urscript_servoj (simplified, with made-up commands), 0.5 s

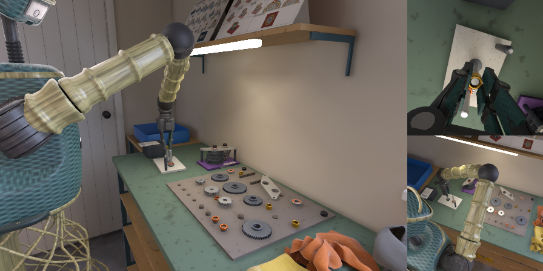R joints 120 -1 58 101 -61 -56 -4, 601 228 113, 0 1 -100, 100 -3 0, 18. Torso joints 644. Base. Camera 236 -998 499, 42 87 -26, 90 -43 0
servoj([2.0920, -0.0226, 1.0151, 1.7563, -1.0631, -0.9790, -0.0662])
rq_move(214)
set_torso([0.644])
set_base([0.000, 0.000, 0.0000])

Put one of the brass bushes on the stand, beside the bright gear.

servoj([2.0174, -0.0591, 0.9563, 1.7448, -1.1332, -0.9097, -0.0301])
rq_move(255)
